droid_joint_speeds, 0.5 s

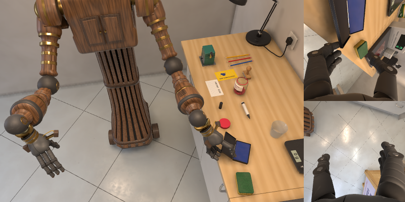R joints 44 10 75 28 -108 -9, 692 -249 215, 18 31 -93, 95 19 25, 126, tips 0 -75 145, 23 74 147, 0 74 147, -23 74 147. L joints 33 14 63 -17 -65 -129, 728 488 86, 44 50 -74, 43 61 67, 67, tips 0 43 145, 23 -42 147, 0 -42 146, -23 -41 147. Torso joints 917. Camera 1206 167 1165, -62 2 -79, 12 99 -7

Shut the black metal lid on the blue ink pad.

[0.00, 0.00, 0.00, 0.00, 0.00, 0.00, 0.00, 0.000, 0.000, 0.000, 0.000, 0.000, 0.000, 0.000, 0.000, 0.000, 0.000, 0.000, 0.000, 0.07, 0.09, -0.04, 0.15, 0.03, -0.14, 0.47, 0.000, 0.000, 0.000, 0.000, 0.000, 0.000, 0.000, 0.000, 0.000, 0.000, 0.000, 0.000, 0.000]
